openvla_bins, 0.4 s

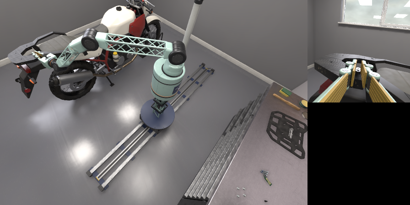R -1134 -469 1389, -86 -43 27, 51 -70 51, 14. Base. Camera 2066, 10 -53 -85

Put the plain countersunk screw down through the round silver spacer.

128 128 128 128 129 128 43 128 128 128
